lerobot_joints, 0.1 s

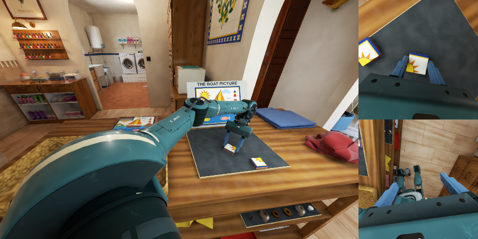R joints 161 37 -125 90 -38 106 -136, 357 -214 398, 0 0 -100, 0 -100 0, 110. L joints 89 30 -100 40 -72 106 -155, 536 311 31, -43 -11 -90, -25 97 0, 50. Torso joints 350. Base. Head 57 30. Camera 79 76 443, 47 73 -50, 84 -55 0
{"right_j1.pos": 161.3, "right_j2.pos": 36.7, "right_j3.pos": -124.6, "right_j4.pos": 90.2, "right_j5.pos": -37.6, "right_j6.pos": 106.3, "right_j7.pos": -136.4, "right_grip.pos": 100, "left_j1.pos": 88.6, "left_j2.pos": 29.7, "left_j3.pos": -99.8, "left_j4.pos": 40.1, "left_j5.pos": -71.9, "left_j6.pos": 106.3, "left_j7.pos": -154.7, "left_grip.pos": 46, "t1.pos": 350.3, "forward.pos": 0.0, "left.pos": 0.0, "turn_left.pos": 0.0, "pan.pos": 57.0, "tilt.pos": 30.0}

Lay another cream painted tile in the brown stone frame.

{"right_j1.pos": 161.3, "right_j2.pos": 36.7, "right_j3.pos": -124.6, "right_j4.pos": 90.2, "right_j5.pos": -37.6, "right_j6.pos": 106.3, "right_j7.pos": -136.4, "right_grip.pos": 100, "left_j1.pos": 88.6, "left_j2.pos": 29.7, "left_j3.pos": -99.8, "left_j4.pos": 40.1, "left_j5.pos": -71.9, "left_j6.pos": 106.3, "left_j7.pos": -154.7, "left_grip.pos": 39, "t1.pos": 350.3, "forward.pos": 0.1, "left.pos": 0.0, "turn_left.pos": 0.0, "pan.pos": 56.9, "tilt.pos": 30.0}
